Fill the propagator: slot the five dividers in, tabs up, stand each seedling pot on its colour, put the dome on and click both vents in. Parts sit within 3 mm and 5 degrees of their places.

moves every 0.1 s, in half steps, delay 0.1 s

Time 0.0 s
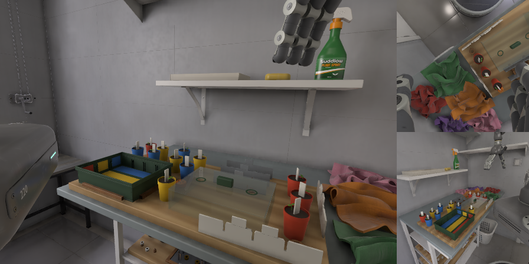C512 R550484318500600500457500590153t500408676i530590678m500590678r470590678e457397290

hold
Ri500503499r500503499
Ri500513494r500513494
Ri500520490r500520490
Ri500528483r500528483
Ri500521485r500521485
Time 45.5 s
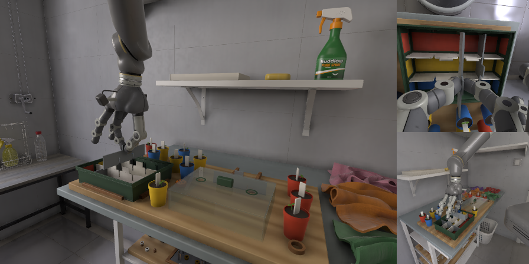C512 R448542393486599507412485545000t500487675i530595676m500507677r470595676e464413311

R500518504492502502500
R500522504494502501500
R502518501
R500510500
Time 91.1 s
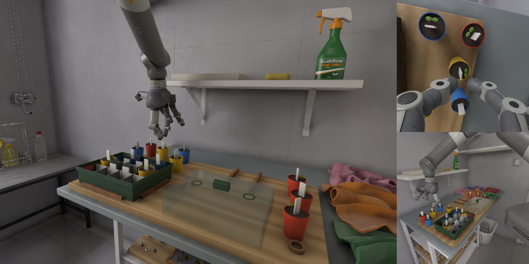C512 R466542443505599514534485593014t500481676i530625657m500517678r470618663e450428347

hold
R500502500r500503497
R500518500500504500500r500503497
R500534500500506500500r500503497
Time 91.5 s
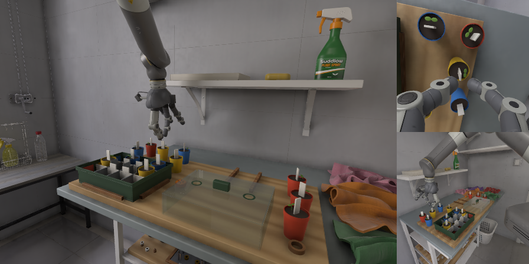C512 R466543443505599515535484592014t500481676i530625657m500517678r470621660e450428347

R498538499
R501528498
R501514498r500505496
hold
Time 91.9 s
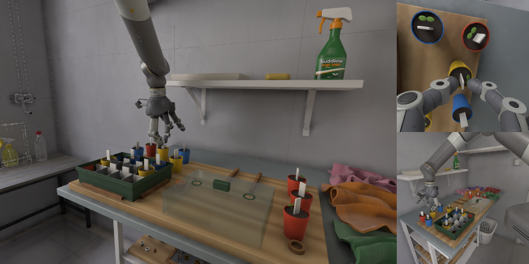C512 R466550443506599514537485592014t500481676i530625657m500517678r470622659e450431349

Rr500502498
hold
Rt500503500m500496500
R500500500t500504500m500495500
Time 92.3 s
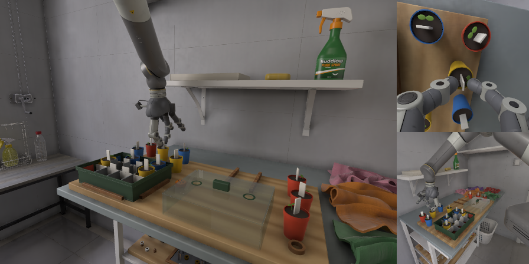C512 R466550443506599514537484592013t500481676i530625657m500517678r470625657e450431349

R500502500t500504500
Rt500504500m500495500
Rt500504500m500495500
Rt500504500m500495500
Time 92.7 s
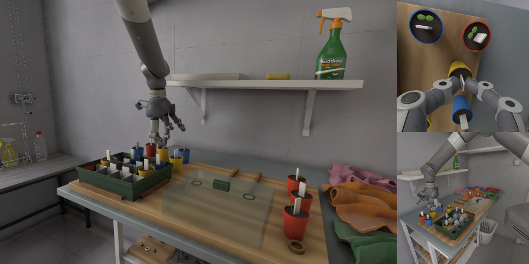C512 R466550443506599514537484592002t500486676i530625657m500511678r470625657e450431349

Rt500504500m500499500
R500496500t500503499i500499501m500494497r500498502
R500490500t500506497i500494505m500487494r500493506
R500472500t500510495i500493506m500482491r500493506
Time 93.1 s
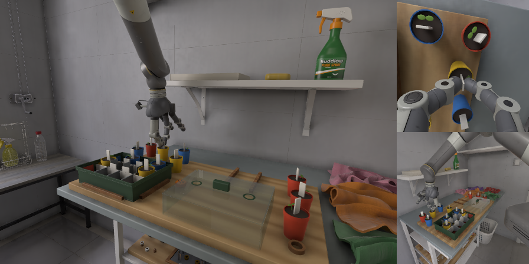C512 R466550443506599514537485592000t500487676i530623658m500509678r470623659e450430349

R501450498i500492506r500492506
R501430498t500511495i500492506m500483492r500492506
R499420497i500492506r500492506
R494416491500502500500i500492505r500492505
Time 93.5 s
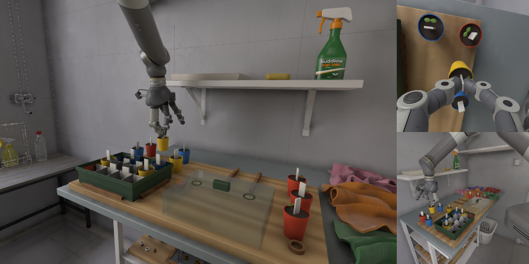C512 R466535443506599515537484592000t500488675i530613666m500508677r470613666e448425344

R486420477i500492505r500492505
R469442445497502501500i500492505r500492505
R454468412497504501500i500492505r500492505
R444488394497506501500i500492504r500492504
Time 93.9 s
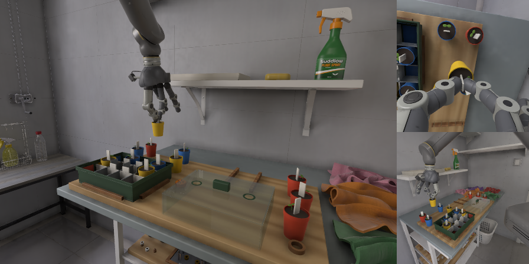C512 R460523431506599514539484591000t500488675i530603672m500508677r470603673e442413332

R440496389496506502500i500492504r500495502
R438500388496506502500
R440506392496506502500i500496502r500496501
R450526407494504501500
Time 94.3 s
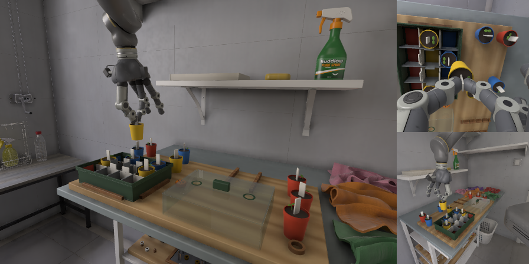C512 R447523406506599513543486589000t500488675i530596676m500508677r470597675e431401314

R462548429494504501500
R478558460496502502500
R492550486
R499528497
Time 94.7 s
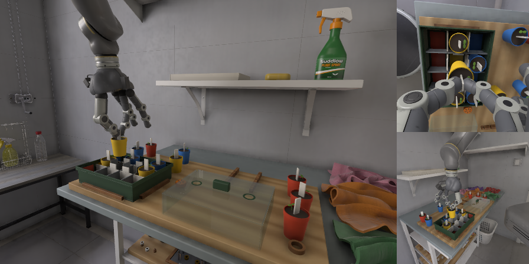C512 R441533396506599511545488589000t500488675i530595676m500508677r470594676e430401314

hold
R500498500
hold
hold
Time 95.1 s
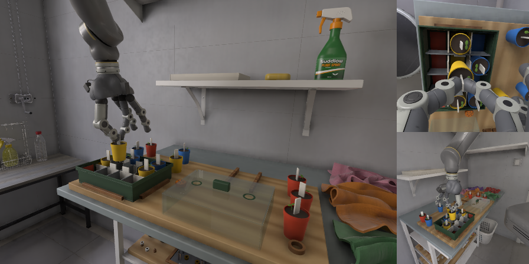C512 R441534396505599511545488589000t500488675i530595676m500508677r470594676e431401314

hold
R500514500
R499530502501502498500
R499540502
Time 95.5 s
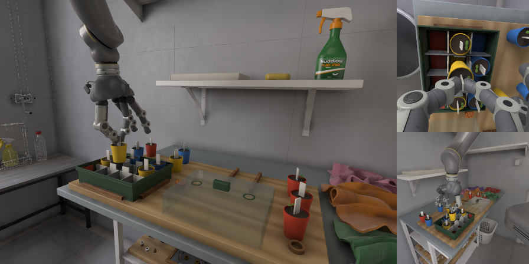C512 R441538396506599511545488588000t500488675i530595676m500508677r470594676e431402317

R500542500
R501540498
R500534500e516512520
R497526501
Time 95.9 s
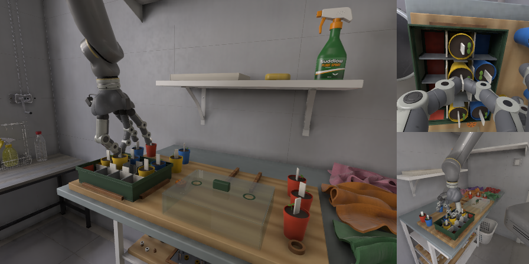C512 R441547397506599511545488588000t500488675i530595676m500508677r470594676e434405322

R500518500
R501510498
hold
hold
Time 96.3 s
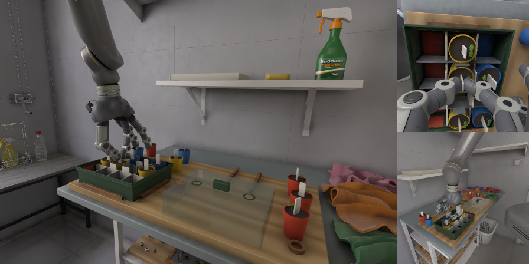C512 R441549396506599511545488588000t500488675i530595676m500508677r470594676e435406324

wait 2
Rt500505498m500492497
Rt500499500m500499500
Rt500498500m500501500
Rt500497500m500503500
Rt500497499m500504499
Rt500495500i500508496m500506500r500509496
Rt500496500i500518490m500506500r500519490
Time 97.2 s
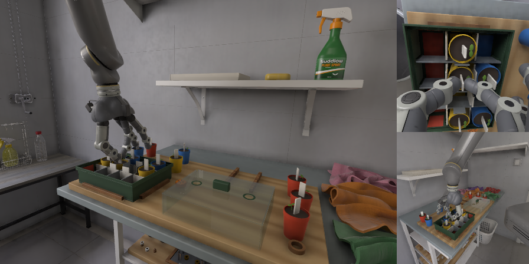C512 R441549396506599511545487588005t500484675i530595676m500512678r470594676e435406324

Ri500520488r500518490
Ri500518488r500516489
Ri500513490r500513491
R500486500i500509493r500510493
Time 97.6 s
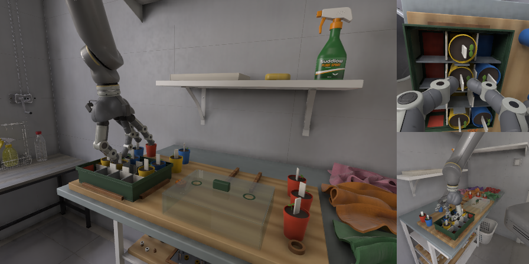C512 R441549396506599511545487588013t500481675i530617663m500517678r470616664e435406324

R501464498500502500500r500506495
R522452490500504500500i500503498r500502498
R559454478500508500500r500502498
R591468468500512500500
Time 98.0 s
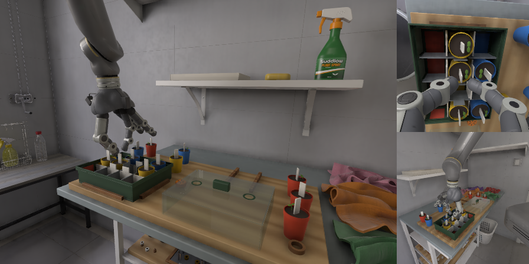C512 R445541395507599511547487587014t500481675i530625657m500517678r470621660e434402316

R610486460502516501500r500505496
R618496458500516500500
R622500456500516500500i500502498r500502498
R620500455500516500500
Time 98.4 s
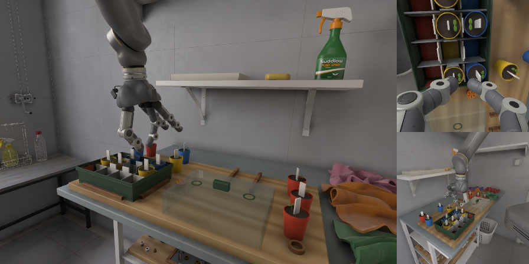C512 R470538387508599511557487581014t500481675i530623659m500517678r470625657e441402311

R618500456501516498500
R618500456501516498500
R619500457499516497500
R619500457499518497500
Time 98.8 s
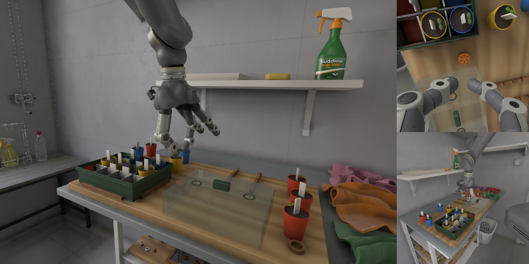C512 R497538377509599510566486573014t500481675i530623659m500517678r470625657e450405309

R619500457501518498500
R619500457501516498500
R618500456501516498500
R616500457501516498500
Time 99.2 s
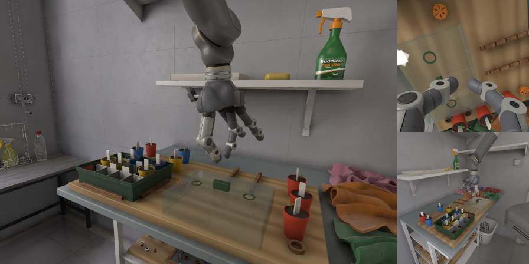C512 R524538368511599509575486564014t500481675i530623659m500517678r470625657e461410307

R619500457501516498500
R616500457499516497500
R613500460499516497500
R591508468501512498500
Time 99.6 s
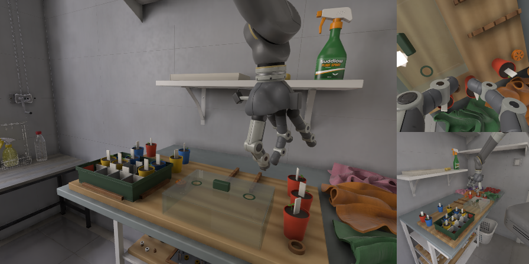C512 R550539359512599508583486554014t500481675i530623659m500517678r470625657e473419307

R559520478501508498500
R528522489
hold
R500500500
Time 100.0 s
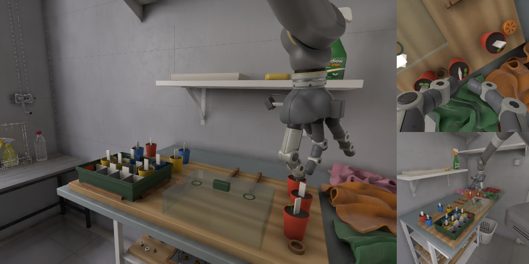C512 R561542355512599508585485550014t500481675i530623659m500517678r470625657e479424307

hold
hold
R497520501501502498500
R497538501
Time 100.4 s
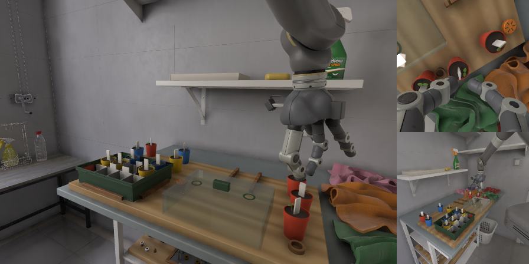C512 R561542355513599508585484550014t500481675i530623659m500517678r470625657e479424307

R499540502
R500530500
R500516500
hold
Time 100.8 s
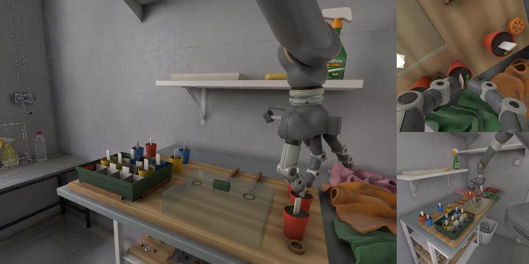C512 R561550355514599508586484549014t500481675i530623659m500517678r470625657e481426308

hold
hold
Rt500504500i500502498m500496500
R500502500
Rm500496500
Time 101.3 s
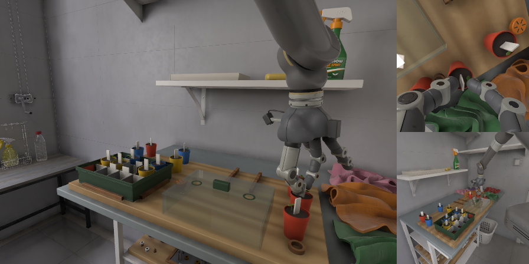C512 R561551355514599508586484549009t500483675i530622659m500515678r470625657e481426308

Rt500504500m500495500
Rt500504500
R498498499m500495500
R500496500t500504500m500495500
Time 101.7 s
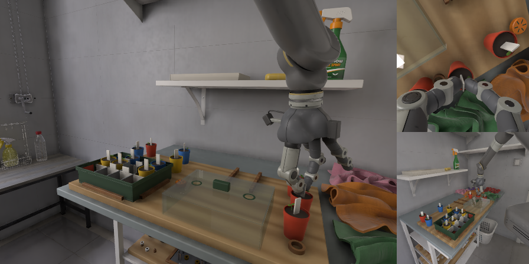C512 R561551355514599508586484549001t500487676i530622660m500511678r470625657e481426308

R500490500t500501499m500496498
R500472500t500506497i500499500m500490495r500495504
R500450500t500510495i500495504m500485492r500493506
R498432499i500493506m500485492r500493506
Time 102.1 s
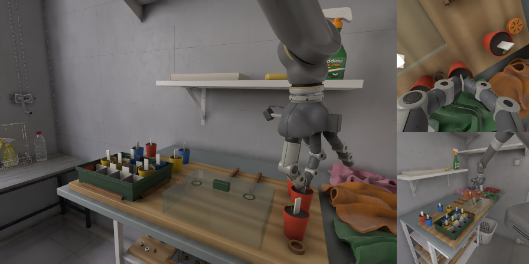C512 R561544355514599508586484549000t500487675i530617663m500509677r470621660e479424307

R496422500t500510496i500494504m500484493r500492506
R478418505500496500500t500510496i500495503m500485493r500492506
R451426510500492500500i500496503r500492506
R418454514499486502500i500492505r500492505
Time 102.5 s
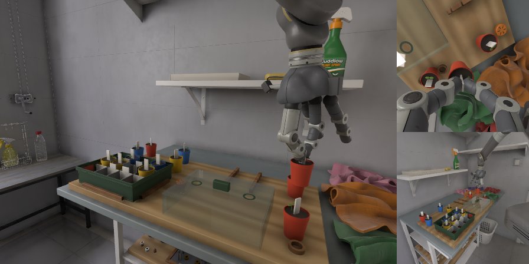C512 R556527356514599509584483552000t500488675i530610668m500509677r470612667e470415304

R390484521499482502500i500493504r500492505
R376498524498480503500i500497502r500493504
R375500523498480503500i500497502r500493504
R376500524499480502500
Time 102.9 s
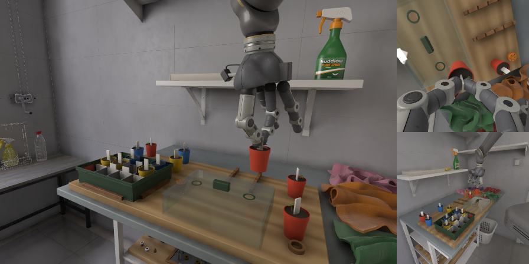C512 R529525361512599510575484564000t500488675i530605672m500509677r470603673e455405301

R375500523499480502500i500499500r500495502
R375500523498480503500
R376500521498480503500i500500499r500497501
R377500522498480503500i500497502r500497501
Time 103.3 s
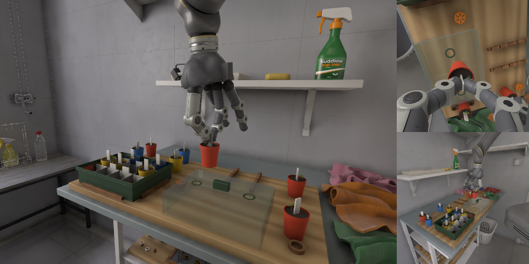C512 R502525365510599511565485575000t500488675i530603673m500509677r470597675e440399299

R376500524498480503500i500495503r500497501
R376500524498480503500
R379502523499480502500i500499500
R387516521499480502500
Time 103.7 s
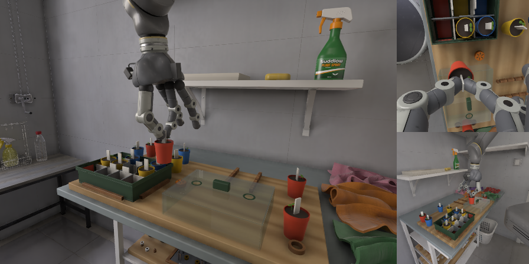C512 R474526370508599511552487584000t500488675i530598675m500509677r470595676e427396296

R401530518500484504500i500499500
R439540514500490504500i500497501
R475542506
R494528501i500497501
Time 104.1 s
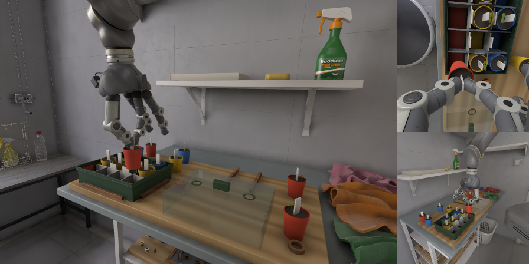C512 R459534372506599510545488588000t500488675i530596676m500509677r470595676e428397299

hold
hold
hold
hold
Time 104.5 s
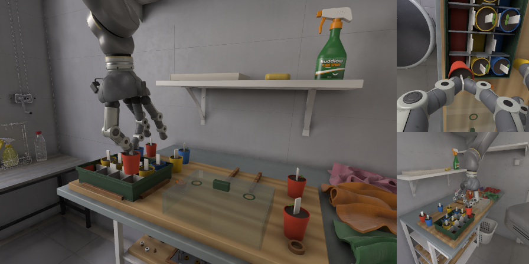C512 R459535372505599511546488588000t500488675i530595676m500509677r470595676e428397300

R500500500
R500508500501500498500
R500522500
R500534500
R499542502
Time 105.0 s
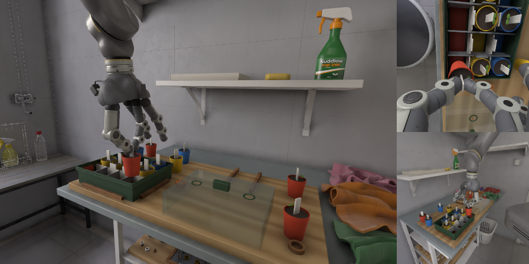C512 R459538372506599511545487588000t500488675i530595676m500509677r470595676e431398302

R500542500501500498500
R500536500
R500530500e524510518
R500524500
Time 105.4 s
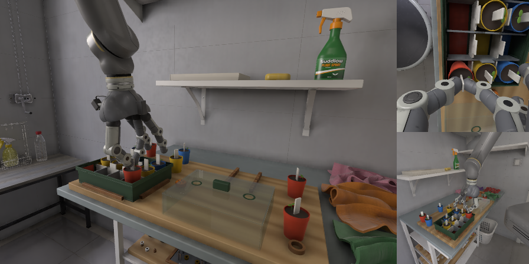C512 R459547373506599511545487588000t500488675i530595676m500509677r470595676e437400308

R501516498
hold
hold
hold
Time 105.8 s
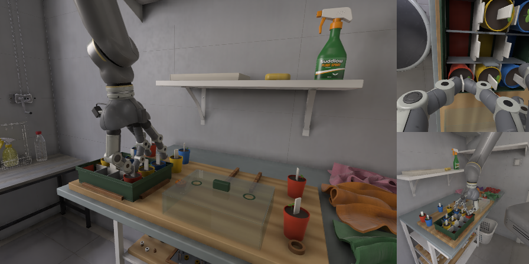C512 R459550373506599511545487588000t500488675i530595676m500509677r470595676e438401309

hold
Rt500505498m500492497
Rt500499500m500499500
Rt500498500m500501500
Rt500497500m500503500
Rt500497500m500504500
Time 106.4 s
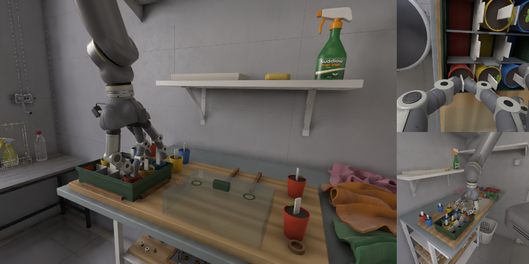C512 R459550373506599512545487588001t500486675i530595676m500510678r470595676e438401309

Rt500495500i500509496m500506500r500509496
Ri500517491r500519490
Ri500517490r500520489
Ri500516489m500502500r500517488
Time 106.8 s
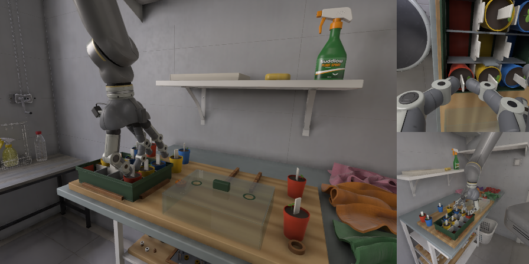C512 R459550373506599511545487588011t500482675i530606671m500516678r470608670e438401309

Ri500514489r500511491
R500488500i500511492r500505496
R500468500i500507495
R508454514500490500500r500505496
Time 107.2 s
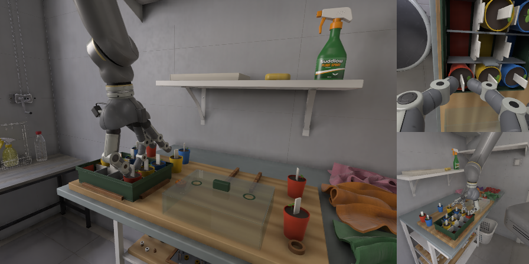C512 R459548373506599511545487588013t500481675i530623658m500517678r470618663e436400306

R523450538500474500500i500501499r500505496
R541460566500458500500r500504496
R552482587500442500500
R559498598502434501500r500504497
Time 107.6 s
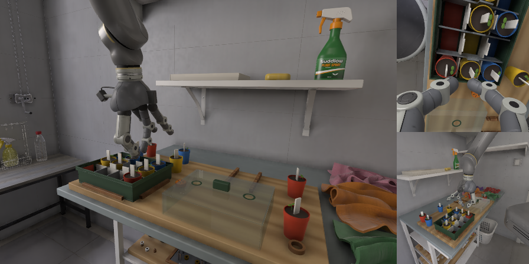C512 R465538383504599513522487597013t500481675i530625657m500517678r470622660e443402308

R562502600502434501500r500505496
R560502597503436499500r500503497
R556502592504438500500
R544510573504450500500r500501499
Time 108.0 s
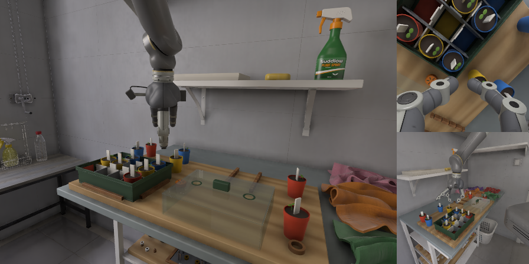C512 R478539405496599514473486595013t500481675i530625657m500517678r470624658e463415319

R528520546503470499500
R512518522501486498500
R505508508501494498500
Rr500502498
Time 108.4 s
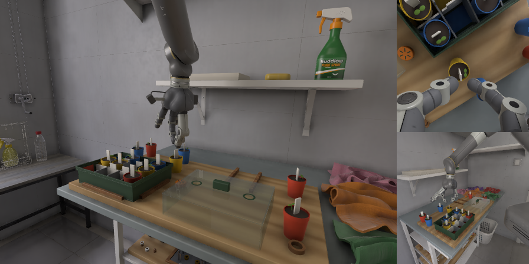C512 R483542415493599513453485587013t500481675i530625657m500517678r470624658e468422323

hold
hold
R500520500502496501500
R500538500502490501500
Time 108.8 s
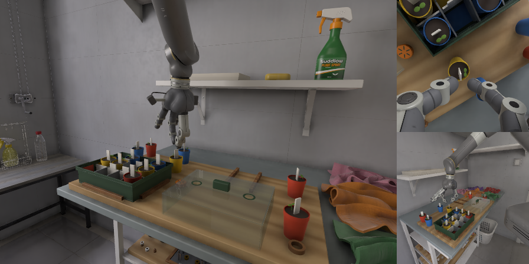C512 R483542415493599514453485587013t500481675i530625657m500517678r470623659e469423323

R501540498
R500528500
R498514499
hold
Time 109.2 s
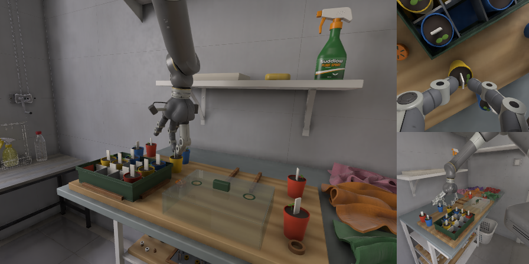C512 R483550414491599513449484585013t500481675i530625657m500517678r470623659e472426325

R500500500501498498500
hold
R500498500500500500500
hold
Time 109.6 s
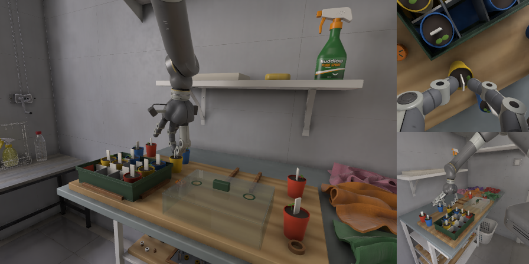C512 R483550414492599514449484584013t500481675i530625657m500517678r470623659e471426325

R500500500t500503500m500496500r500502498
hold
R500502500t500503500m500496500
Rt500503501m500495500
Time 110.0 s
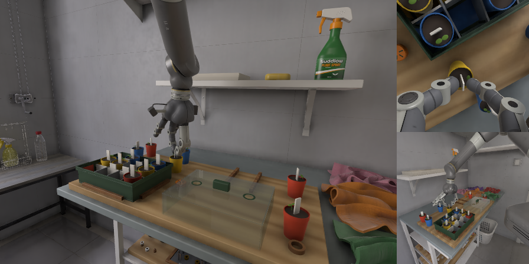C512 R483550415492599514449484584008t500483675i530625657m500514678r470622659e471426325

Rt500503501
Rt500504500m500495500
Rt500505500m500495500
R500496500t500501500m500499500
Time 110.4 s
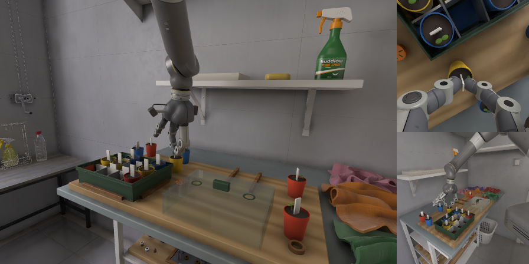C512 R483550415492599514449484584000t500486676i530625657m500510679r470622659e471426325

R500490500t500504498i500498502m500493497r500501499
R500476500t500508496i500494505m500487493r500498502
R500458500t500511495i500493506m500483491r500494505
R499440497i500493506r500492507
